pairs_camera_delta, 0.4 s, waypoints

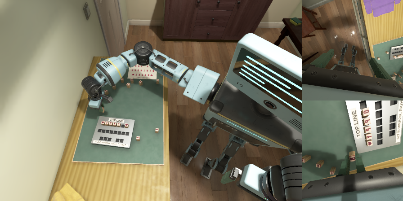R -288 43 980, -1 55 84, -14 83 -55, 17. L 252 243 442, 0 54 84, -84 -45 29, 110. Base. Camera 949, 0 -54 -84

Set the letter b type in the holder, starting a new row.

R: position x=+112 y=+78 z=-56 rotation rx=+0.0 ry=+0.1 rz=-0.7 grip=-17 | L: position x=+0 y=+0 z=+0 | base forward=+0 left=+0 turn_left=+0.0
